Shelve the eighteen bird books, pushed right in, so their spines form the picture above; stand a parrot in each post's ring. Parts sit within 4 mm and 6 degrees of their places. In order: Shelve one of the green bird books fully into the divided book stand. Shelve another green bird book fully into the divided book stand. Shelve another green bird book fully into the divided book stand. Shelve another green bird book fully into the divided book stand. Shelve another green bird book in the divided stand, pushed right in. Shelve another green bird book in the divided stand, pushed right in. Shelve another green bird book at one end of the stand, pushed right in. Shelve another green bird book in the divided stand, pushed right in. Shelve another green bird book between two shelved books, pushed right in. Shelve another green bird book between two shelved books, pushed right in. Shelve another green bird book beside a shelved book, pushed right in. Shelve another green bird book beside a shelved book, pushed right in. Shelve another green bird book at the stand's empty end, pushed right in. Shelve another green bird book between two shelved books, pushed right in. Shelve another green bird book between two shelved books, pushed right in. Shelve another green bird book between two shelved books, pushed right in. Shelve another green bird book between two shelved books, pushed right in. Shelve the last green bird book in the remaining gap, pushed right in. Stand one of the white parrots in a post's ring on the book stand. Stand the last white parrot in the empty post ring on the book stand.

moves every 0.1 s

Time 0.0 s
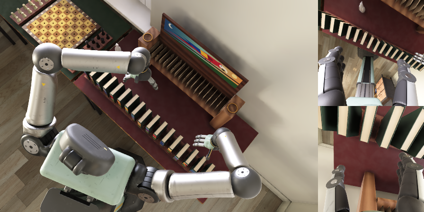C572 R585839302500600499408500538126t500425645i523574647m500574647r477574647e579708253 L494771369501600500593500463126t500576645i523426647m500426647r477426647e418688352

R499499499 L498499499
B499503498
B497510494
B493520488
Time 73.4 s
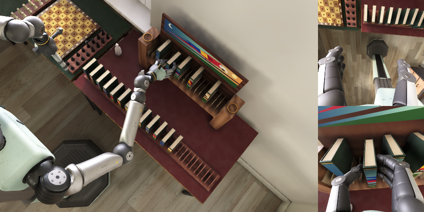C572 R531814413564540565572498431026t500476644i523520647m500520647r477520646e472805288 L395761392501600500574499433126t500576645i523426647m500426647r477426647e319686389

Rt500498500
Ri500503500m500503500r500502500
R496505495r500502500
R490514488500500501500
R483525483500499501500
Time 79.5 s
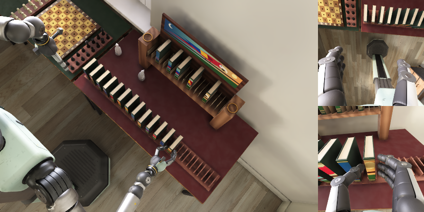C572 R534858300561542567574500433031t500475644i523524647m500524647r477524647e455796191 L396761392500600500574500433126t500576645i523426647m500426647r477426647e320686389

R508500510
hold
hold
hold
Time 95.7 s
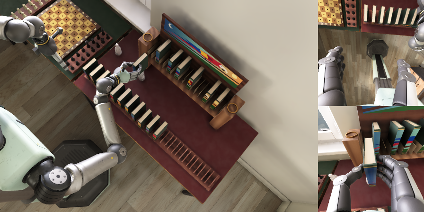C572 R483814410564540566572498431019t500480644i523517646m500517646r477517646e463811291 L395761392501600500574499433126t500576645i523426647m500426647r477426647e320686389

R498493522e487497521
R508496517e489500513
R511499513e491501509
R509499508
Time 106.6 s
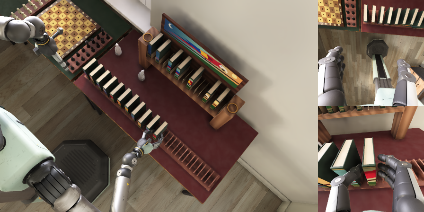C572 R514859323561543567574500433032t500475645i523524647m500524647r477524646e464800202 L396761392500600500574500433126t500576645i523426647m500426647r477426647e320686389

Rt500501500i500497499m500498500r500499500
Rt500504500i500494499m500495500r500495500
Ri500494500m500495500
Rt500504500i500495500m500495500r500495500
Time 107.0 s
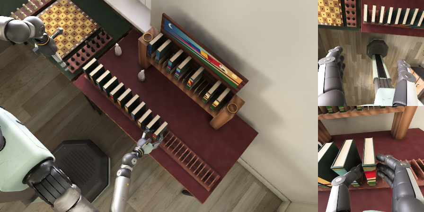C572 R514859323561543567574500433026t500477645i523520646m500520647r477521646e464800202 L396761392500600500574500433126t500576645i523426647m500426647r477426647e320686389

Rt500504500i500495500m500495500r500495500
Rt500499500i500499500m500495500r500495500
Rm500499500r500495500
Rt500509497i500495498m500496498r500497498
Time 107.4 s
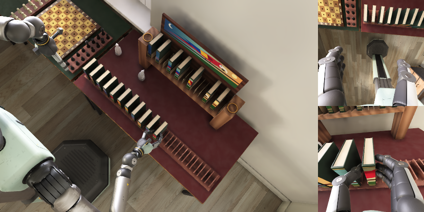C572 R514859323561543567574500433023t500476645i523518647m500517647r477517647e464800202 L396761392500600500574500433126t500576645i523426647m500426647r477426647e320686389

Rt500520492i500490496m500492496r500494497
Rt500527488i500487495m500488495r500490496
R499496500t500525489r500489496
R499481500m500487496r500488496
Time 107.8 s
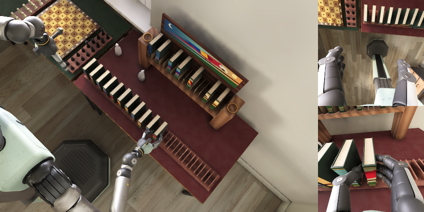C572 R514859323561543567574500433019t500479644i523517646m500517646r477517646e464800202 L396761392500600500574500433126t500576645i523426647m500426647r477426647e320686389

R501465502t500523490
R508457509i500487495m500487495
R516455516500500499500
R525457523e517493515
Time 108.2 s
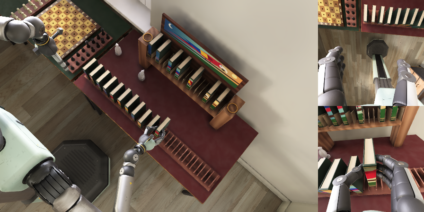C572 R518842326561543567574500432019t500480644i523517646m500517646r477517646e470793202 L396761392500600500574500433126t500576645i523426647m500426647r477426647e320686389

R530462528501501499500e516502522
R531465530501501499500e514508527
R531465530500501499500e513510530
R531465529500501499500e513510534
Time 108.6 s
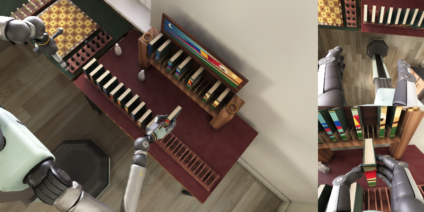C572 R533827339563542566573499431019t500480644i523517646m500517646r477517646e476795213 L396761392500600500574500433126t500576645i523426647m500426647r477426647e320686389

R531465528e514509536
R527470526500500499500e510510536
R524474523e504515537
R519484520
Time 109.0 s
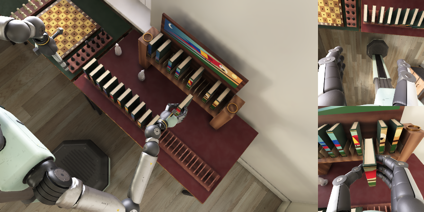C572 R546815351563541565572498431019t500480644i523517646m500517646r477517646e481800228 L396761392500600500574500433126t500576645i523426647m500426647r477426647e320685389

R516491518501501499500
R513495515
R510497512
R506498508
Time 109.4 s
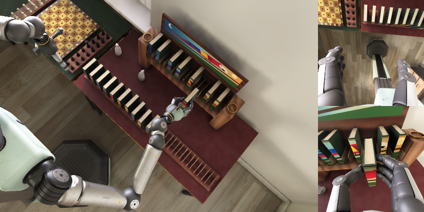C572 R552813358564541565572498430019t500480644i523517646m500517646r477517646e482802238 L396761392500600500574500433126t500576645i523426647m500426647r477426647e319686389

R503498504
hold
R499498500
hold
hold
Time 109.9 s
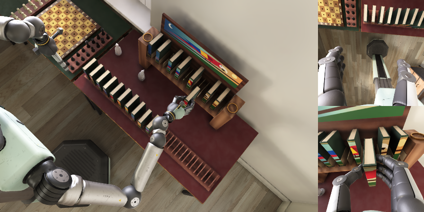C572 R554813360564541565572498430019t500480644i523517646m500517646r477517646e482802240 L396761392500600500574500433126t500576645i523426647m500426647r477426647e319686389

R501498501
R503498503500499500500
R505499506
R506499507
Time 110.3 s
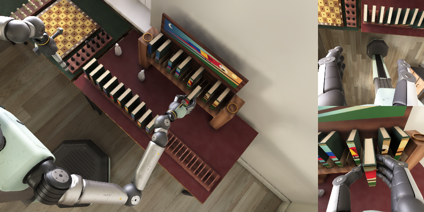C572 R556813362564541565572498431019t500480644i523517646m500517646r477517646e483802242 L396761392500600500574500433126t500576645i523426647m500426647r477426647e319686389

R503498506
hold
hold
hold
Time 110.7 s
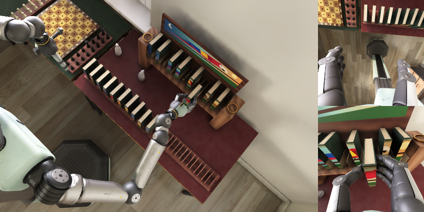C572 R557813363564541566572498431019t500480644i523517646m500517646r477517646e483802244 L396761392500600500574500433126t500576645i523426647m500426647r477426647e319686389

hold
R509498511
R520499523e507494533
R525498530e507491539
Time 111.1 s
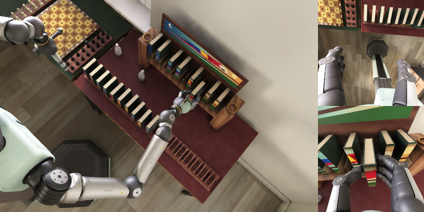C572 R563813369564541565572498431019t500480644i523517646m500517646r477517646e484801250 L396761392500600500574500433126t500576645i523426647m500426647r477426647e319686389

R523499527e505490538
R515502519e502493528
R507505509
hold
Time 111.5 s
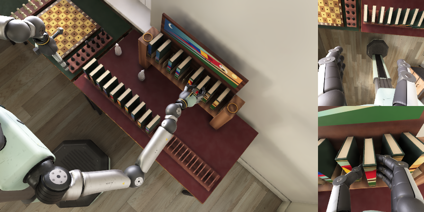C572 R570815377564541566572498431019t500480644i523517646m500517646r477517646e485798262 L396761392500600500574500433126t500576645i523426647m500426647r477426647e319686389

hold
hold
R499499500
R499500500t500517494i500490497m500490497r500491497
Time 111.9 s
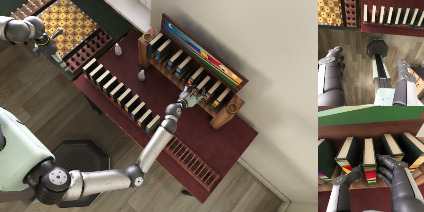C572 R570815377564541566572498431019t500480644i523517646m500517646r477517646e485798262 L396761392500600500574500433126t500576645i523426647m500426647r477426647e319686389

Rt500506498i500496499m500497499r500497499
Rt500499500i500501500m500501500r500501500
hold
Ri500501500m500501500r500501500
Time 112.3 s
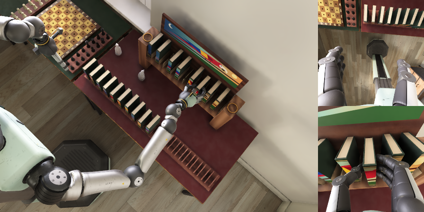C572 R569815377564540566572498431023t500478644i523519647m500518647r477518646e485798262 L395761392500600500574500433126t500576645i523426647m500426647r477426647e319686389

Rt500499500r500501500
Rt500497500i500503500m500503500r500503500
hold
hold
Ri500503500m500503500r500503500
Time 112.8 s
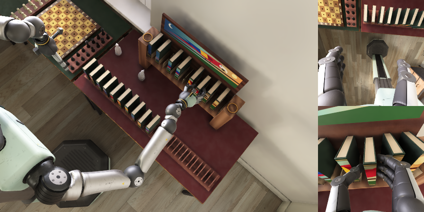C572 R569815377564541566572498431028t500475644i523521647m500521647r477521646e485798262 L396761392500600500574500433126t500576645i523426647m500426647r477426647e319686389

R498499498
R492508493500500501500
R486519486
R481528482500499501500
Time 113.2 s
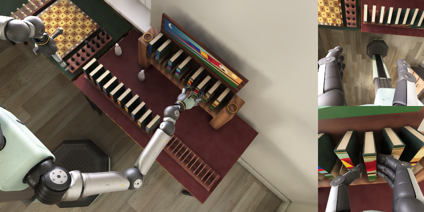C572 R566820374563541565572498431031t500475644i523524647m500523647r477523646e484801258 L396761392500600500574499433126t500576645i523426647m500426647r477426647e319686389

R479532484t500500501
R479528497500499501500e492511492
R484518510500499501500e496506505
R494508515
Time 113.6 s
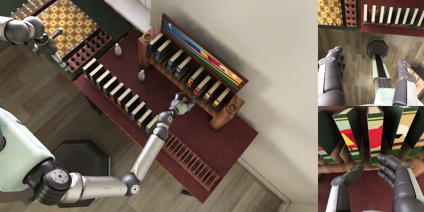C572 R558831372562542567574500432031t500474645i523524647m500524647r477523646e480806253 L396761392501600500574500433126t500576645i523426647m500426647r477426647e320686389

R504502514
R509498511
R508499509
R504498505
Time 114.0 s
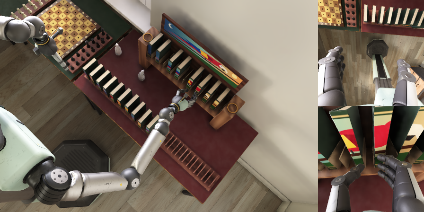C572 R561832377561542567574500432031t500475645i523523647m500524647r477523646e481805260 L396761392500600500574500433126t500576645i523426647m500426647r477426647e320686389

hold
hold
hold
R489497489i500501501
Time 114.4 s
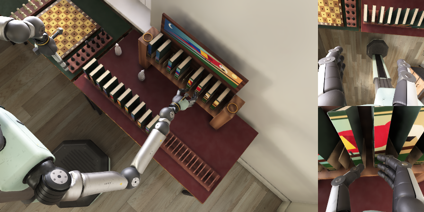C572 R561832377562542566573500432031t500475645i523523646m500524647r477523646e481805260 L396761392500600500574500433126t500576645i523426647m500426647r477426647e320686389

R477495477i500502501e497505469
R468498467i500501500e495506458
R462501465i500500499e492506455
R459506466e490505457
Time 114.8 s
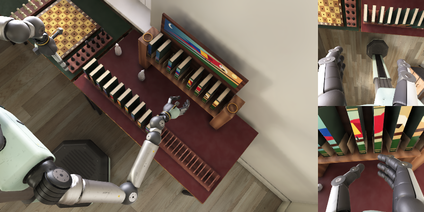C572 R547832364561542567574500432031t500475645i523524646m500524647r477523646e478808243 L395761392501600500574499433126t500576645i523426647m500426647r477426647e319686389

R458508468e489502458
R458510469e488499460
R459510469e488497462
R458510468e488495463
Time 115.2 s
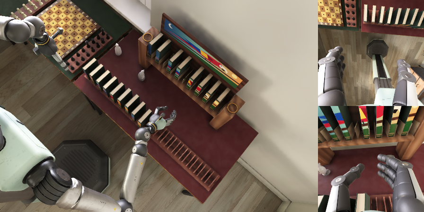C572 R529837350561543567574500432031t500475645i523524646m500524647r477523646e473807225 L396761392500600500574499433126t500576645i523426647m500426647r477426647e320686389

R458510469e488493466
R458509469e488492468
R458509468e487492470
R458510468e486493472
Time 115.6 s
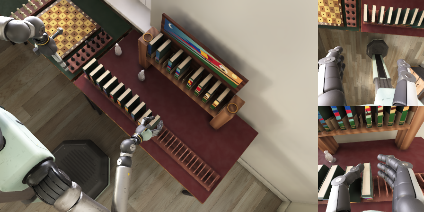C572 R510841336561543567574500432031t500475645i523524646m500524647r477524646e468804210 L396761392500600500574499433126t500576645i523426647m500426647r477426647e320686389

R459511469e484495476
R462517471e482500480
R467523475
R481530486
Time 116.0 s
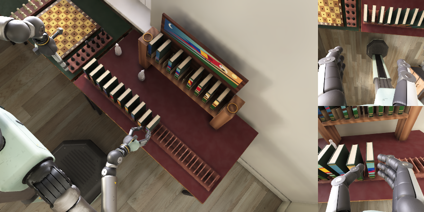C572 R495849324561543567574500432031t500475645i523524646m500524647r477524646e460803201 L395761392500600500574499433126t500576645i523426647m500426647r477426647e320686389

R496531498
R502521503
R503507504
hold
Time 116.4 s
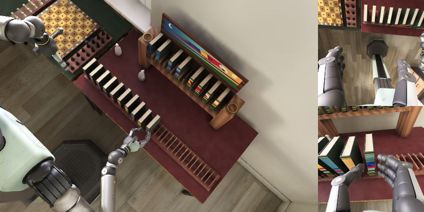C572 R496857325561542567574500432031t500475645i523524646m500524647r477524646e456808202 L396761392500600500574500433126t500576645i523426647m500426647r477426647e320686389

hold
hold
hold
R506501507
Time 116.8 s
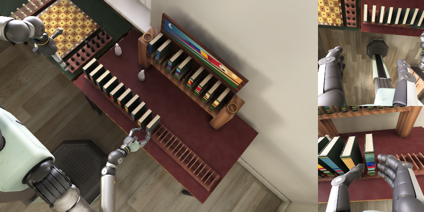C572 R496857325561543567574500432031t500475645i523524646m500524647r477524646e456808202 L395761392501600500574500433126t500576645i523426647m500426647r477426647e320686389

R513503513
R514503513
R511502510
R506500505
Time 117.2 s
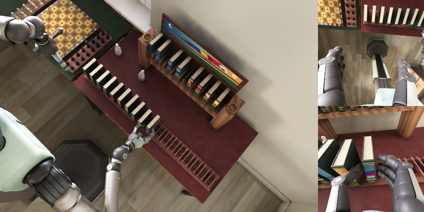C572 R502858331561542567573500432031t500475645i523524646m500524647r477524646e457810207 L396761392500600500574500433126t500576645i523426647m500426647r477426647e320686389

hold
hold
hold
Rt500503499i500499500m500498499r500499500
Rt500506499i500496500m500494499r500495500
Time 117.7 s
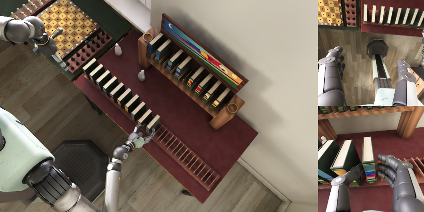C572 R502858331561542567574500432031t500475645i523524646m500523647r477523646e458810207 L396761392501600500574499433126t500576645i523426647m500426647r477426647e320686389

Rt500506500m500495500
Rt500499500i500496500m500496500r500495500
Rt500498500i500496500m500496500r500495500
Ri500496501m500501500r500495500
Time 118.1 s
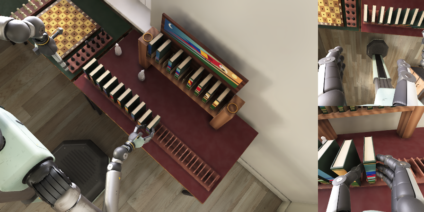C572 R502858331561542567574500432024t500476645i523520646m500518646r477518647e458810207 L396761392500600500574500433126t500576645i523426647m500426647r477426647e320686389

Ri500496501m500501500r500495500
Ri500496500r500500499
Ri500494500r500501500
Ri500494500
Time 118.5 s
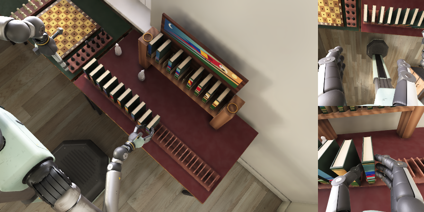C572 R502858331561543567574500432026t500475645i523515647m500519646r477517646e458810207 L396761392500600500574500433126t500576645i523426647m500426647r477426647e320686389

Rt500506498i500498499m500498499r500497499
Rt500516495i500494497m500493498r500492498
Rt500524490i500489494m500489496r500488495
Rt500525489i500486494m500489496r500487495
